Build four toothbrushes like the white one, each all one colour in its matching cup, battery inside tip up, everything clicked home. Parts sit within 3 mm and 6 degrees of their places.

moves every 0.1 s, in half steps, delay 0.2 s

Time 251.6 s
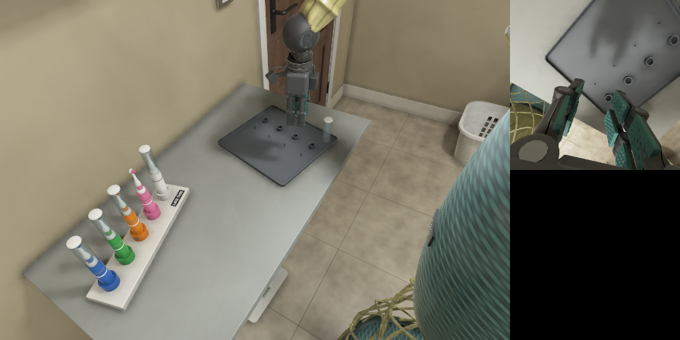C547 R525636433500600500530500595041e607492445

R582530553
R571532546e555520513
R548532532501500497500e532518513
R526526519
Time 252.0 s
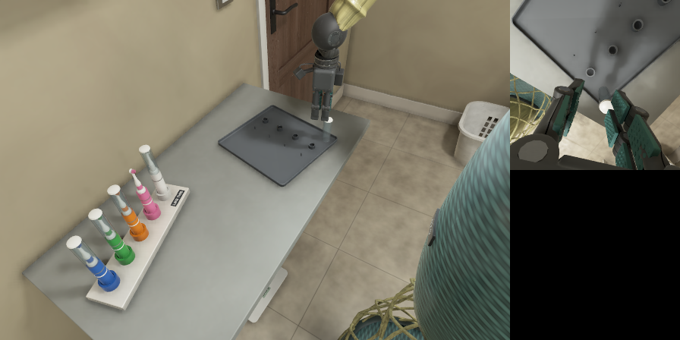C547 R543642445499600500531500595041e624496449

R510516508
hold
hold
hold
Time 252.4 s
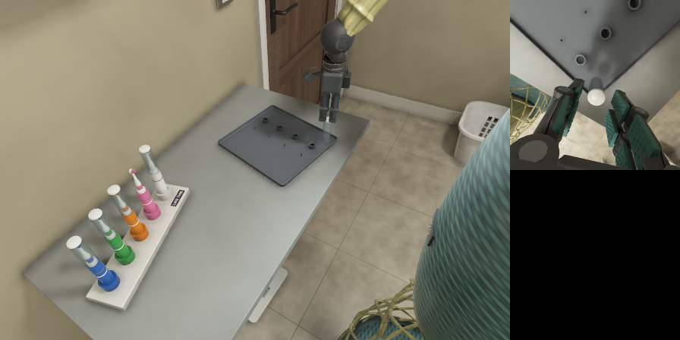C547 R549647448500600500531500595041e629499451

R499516503
R499534503
R499550503e470520521
R500552500e469526522
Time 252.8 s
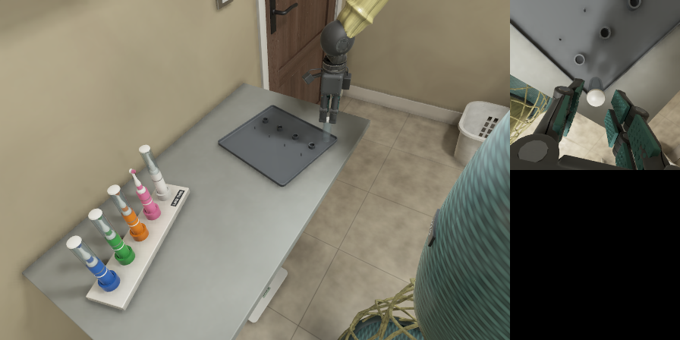C547 R549649448500600500531500595041e627499451

R501538497e473516514
R501518497
R499504498501500502500
hold
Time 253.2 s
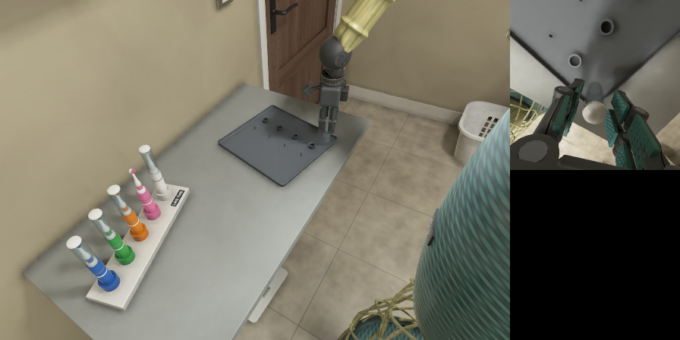C547 R549658449501600500530500595041e620504455

hold
R500498500500500500460
hold
hold
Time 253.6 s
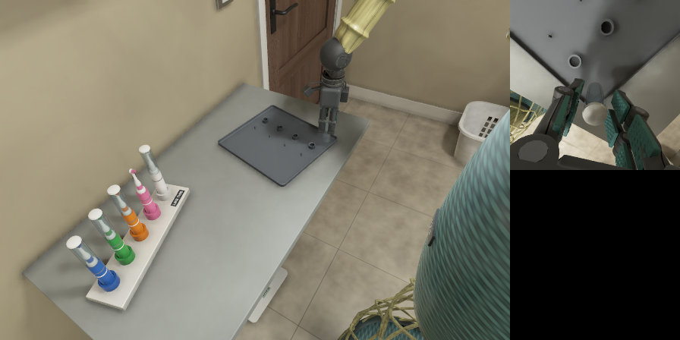C547 R549659449500600500531500595041e620504455

hold
hold
hold
hold
R499486498
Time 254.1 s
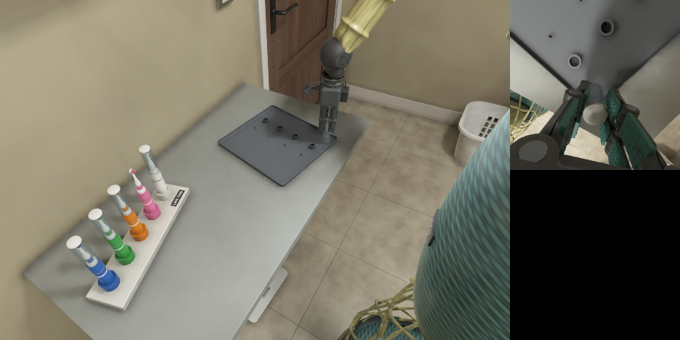C547 R549659449500600500531500595024e620504455

R496468498
R484446489e526478484
R469430479e520474478
R446430470e492472479
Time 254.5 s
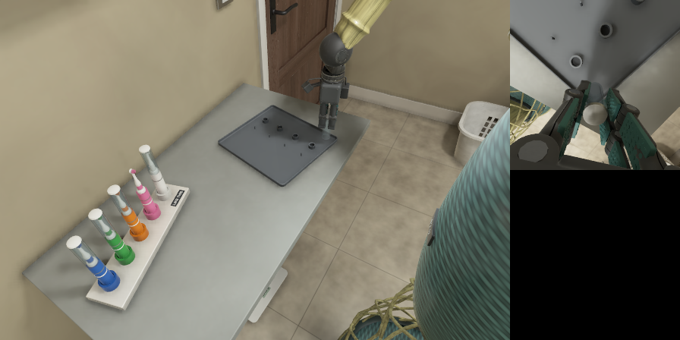C547 R548654448500600500531500595024e622502454

R426438461e465474482
R416450455e445478483
R414460452e436482483
R411466451e430486482
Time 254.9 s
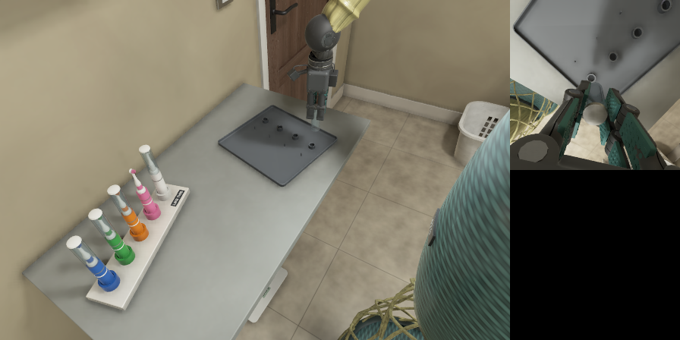C547 R535640441500600501531499595024e620496449

R408468451e427488481
R408470451e427490481
R409468453e428490479
R409470453e430492475
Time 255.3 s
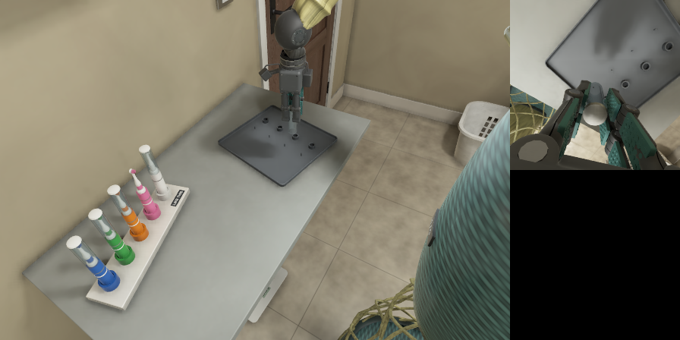C547 R516633431501600501531499595024e604492445

R411470451e432494474
R411470451e432496474
R408468451e433498471
R408470451e432500469
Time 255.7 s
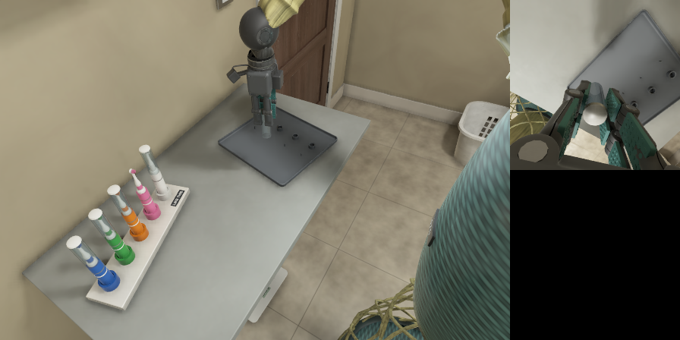C547 R497626420501600500530499595024e588490439

R409468452e433500468
R409468452e434502466
R410470452e434506466
R410470452e436508464
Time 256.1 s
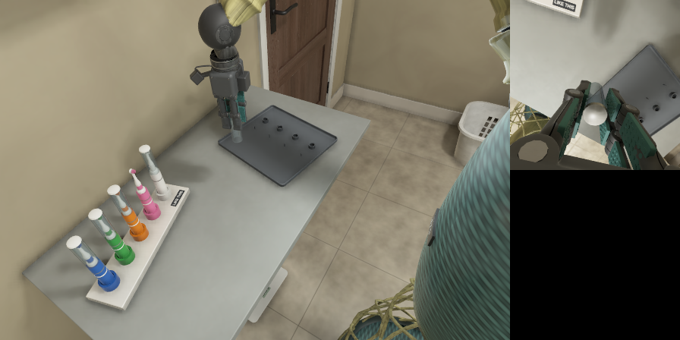C547 R477619410501600500530500595024e573489432

R411470451e436508462
R410470450e435510460
R410470450e435512460
R410468452e437514459
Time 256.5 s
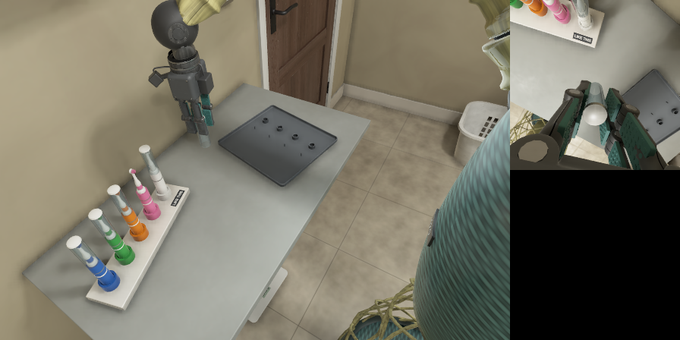C547 R457613399501600500530500595024e559491424

R409470452e438518456
R410470450e437520455
R411472451e436524453
R415478454e438526453
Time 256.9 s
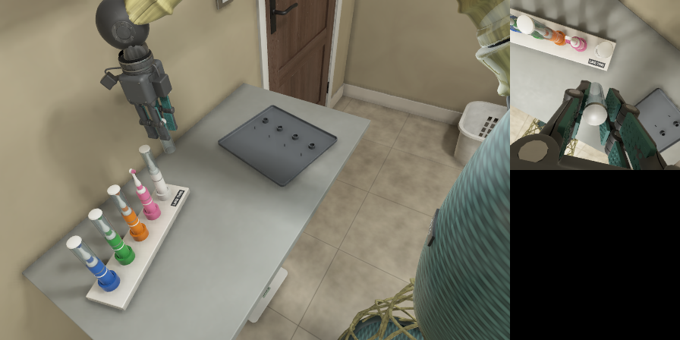C547 R438607388501600500530500595024e545494415

R424492460e443530458
R447504472e458524470
R472514485e474518485
R490510495
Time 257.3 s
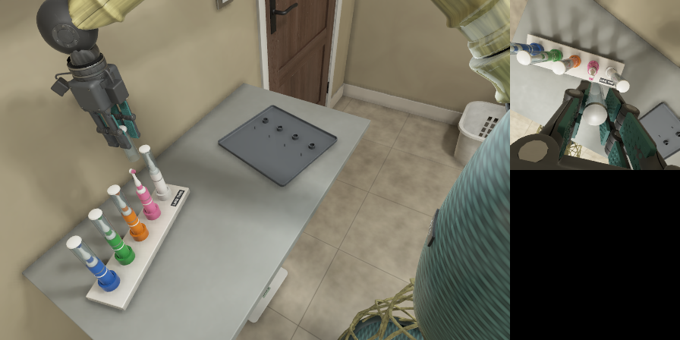C547 R420603379501600500530500595024e531500405

hold
hold
hold
R500514500
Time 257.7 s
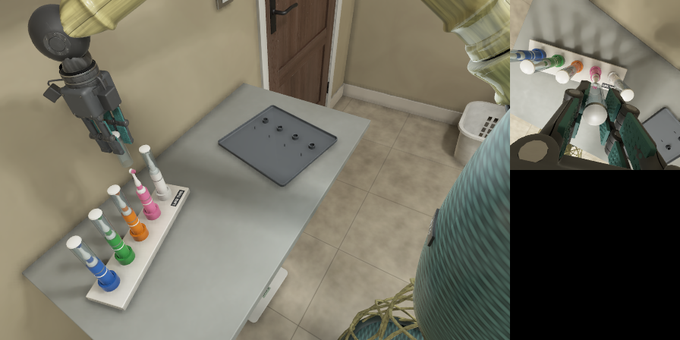C547 R418605378500600500530500595024e528503403

R500530500
R500538500
R502538499
R502550499
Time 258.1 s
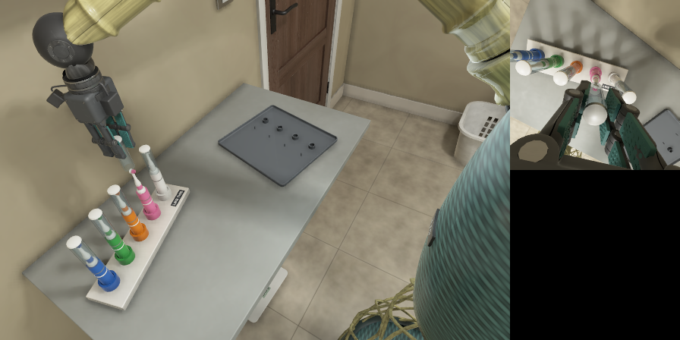C547 R418609378500600500530500595024e527504403

R502562499e483528506
R500564500e481530507
R498556501e483526503
R500540500e487518501
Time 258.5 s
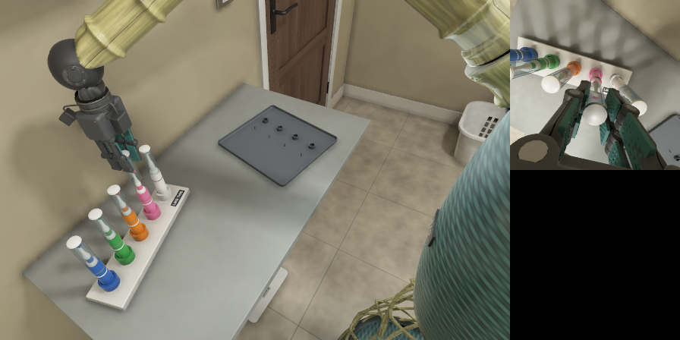C547 R418621378500600500530500595024e524508403

R501526497e491512501
R502520499
R502522499
R500522500
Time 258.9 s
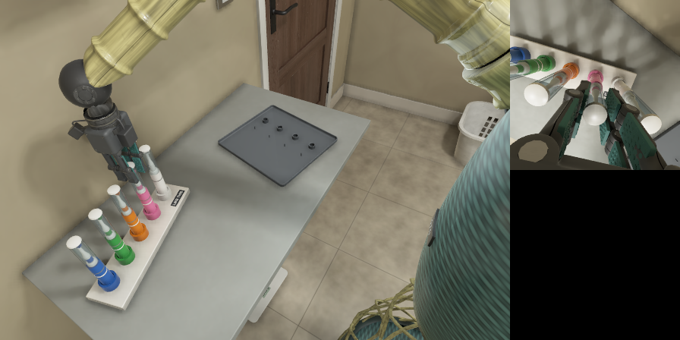C547 R418629378500600500530500595024e521512404

R502526499
R500528500
hold
hold
